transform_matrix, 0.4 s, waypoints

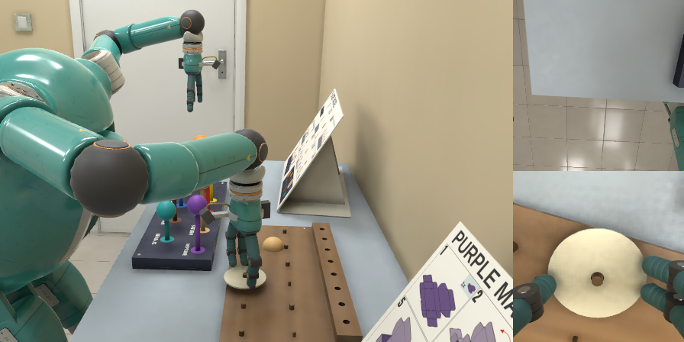R 465 -217 33, 1 0 -100, -33 94 0, 64, tips 0 -41 145, 12 41 147, -12 40 147. L 283 460 216, 0 0 -100, 0 -100 0, 126, tips 0 75 145, 12 -74 147, -12 -74 147. Base. Camera 482 -1042 508, 0 95 -32, 100 1 3
right matrix: -0.944 -0.328 0.006 0.465 -0.328 0.945 -0.002 -0.217 -0.005 -0.003 -1.000 0.033; gripper: 0.064; thumb: 0.000 -0.041 0.145; index: 0.012 0.041 0.147; middle: -0.012 0.040 0.147
left matrix: 1.000 0.001 0.000 0.283 0.001 -1.000 -0.001 0.460 0.000 0.001 -1.000 0.216; gripper: 0.126; thumb: 0.000 0.075 0.145; index: 0.012 -0.074 0.147; middle: -0.012 -0.074 0.147
base: 0.000 0.000 0.000

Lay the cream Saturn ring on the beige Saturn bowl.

right matrix: -0.944 -0.329 0.007 0.465 -0.329 0.944 -0.001 -0.217 -0.006 -0.004 -1.000 0.031
